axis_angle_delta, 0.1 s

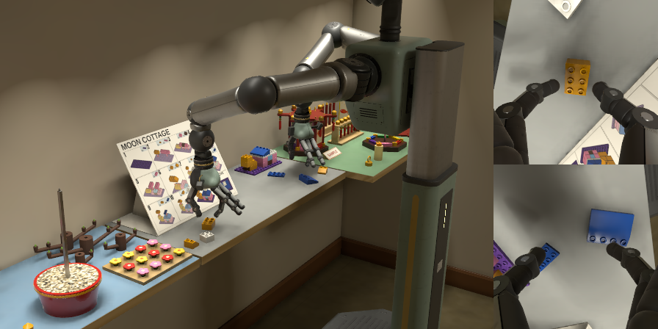R 402 -66 855, 3 -1 -100, -94 33 -3, 70, tips 0 -45 145, 23 102 129, 0 43 147, -23 102 129. L 401 490 831, -6 -2 -100, 91 41 -6, 37, tips 0 29 145, 23 -103 129, 0 -26 146, -23 -103 129. Base. Camera -742 1928 1603, 54 -78 -32, -82 -57 0

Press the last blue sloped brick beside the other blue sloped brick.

right position: -3.5 0.7 -1.2; rotation: 0.09 0.26 -0.96 6.3; gripper: 7.0; thumb: 0.0 0.0 0.0; index: 0.0 0.0 0.0; middle: 0.0 0.0 0.0; ring: 0.0 0.0 0.0
left position: 0.0 0.0 0.0; gripper: 3.7; thumb: 0.0 0.0 0.0; index: 0.0 0.0 0.0; middle: 0.0 -0.1 0.0; ring: 0.0 0.0 0.0
base: 0.0 0.0 0.0
